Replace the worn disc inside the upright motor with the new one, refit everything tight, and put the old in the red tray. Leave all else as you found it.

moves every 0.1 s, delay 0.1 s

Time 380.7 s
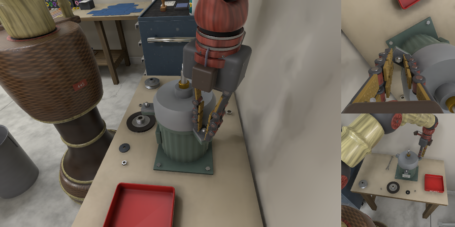C541 R513572321497600507412494546020e441451374

R499504501501468498500
R499500500
hold
R498499501500500500500
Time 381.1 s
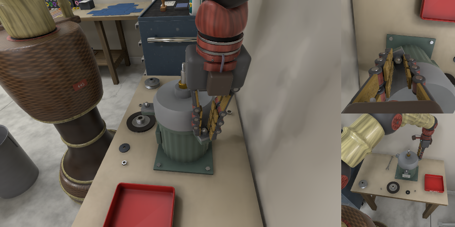C541 R513574322497600508400497499015e442452373

hold
R499498500500500500496
hold
R499498500500505500500
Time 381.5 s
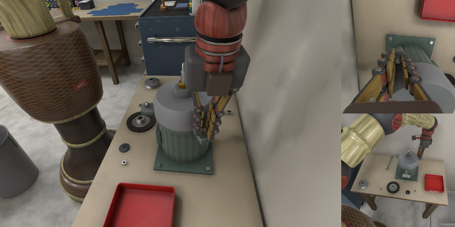C541 R512574322496600508400497499012e442453373

R499498500501525503500
R499498500502546506500
R499498500501556507500
R499498499500558508500
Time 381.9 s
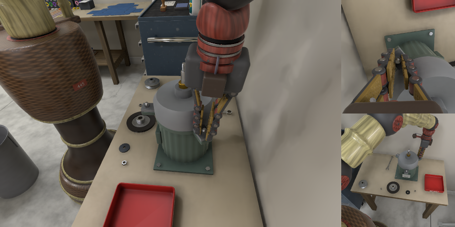C541 R513574322495599510405492531012e442454372

R499498499499558508500
R499499499498558508500
R499499499496557507500
R499499499496557507500
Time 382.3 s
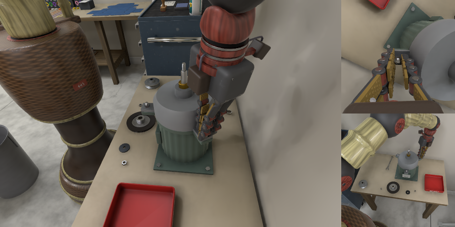C541 R513574322494599514461485591012e443456371

R498499500494558505500
R498499500492553503510
R498499500494532502508
R498499499498512501500
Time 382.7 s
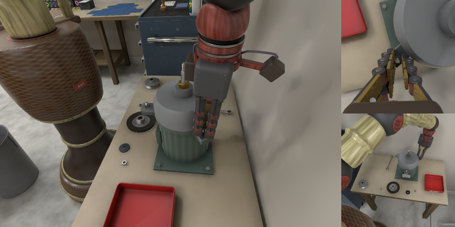C541 R513574322497599510540492592012e442453373

hold
hold
hold
R498498500500494500500
